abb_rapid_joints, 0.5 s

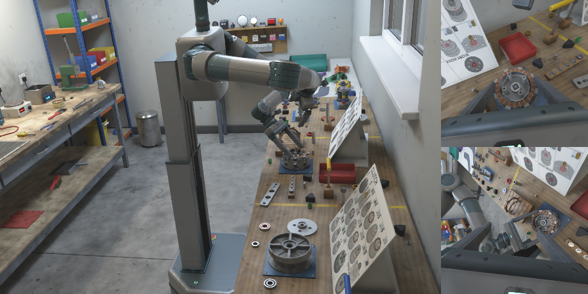R joints 91 36 -109 115 -63 42 37, 456 0 284, -28 60 -75, 30 -69 -66, 128. L joints 54 24 -114 127 -5 -87 95, 447 2 87, 65 -27 -71, -38 -92 -1, 110. Torso joints 918. Base. Camera 543 -1889 953, -22 89 -40, 98 20 -10
T_ROB_R: MoveAbsJ [91.5,35.7,-109.0,115.1,-63.1,42.4,36.9], vmax, fine, tool0;
T_ROB_R: g_MoveTo 127.5;
T_ROB_L: MoveAbsJ [53.7,23.5,-114.1,126.8,-5.2,-86.6,95.2], vmax, fine, tool0;
T_ROB_L: g_MoveTo 109.8;
Set_torso [918.1];
Set_base [0.0,0.0,0.0];

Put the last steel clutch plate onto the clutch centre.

T_ROB_L: MoveAbsJ [54.7,23.7,-113.0,129.1,-3.7,-88.4,94.4], vmax, fine, tool0;
T_ROB_L: g_MoveTo 127.8;
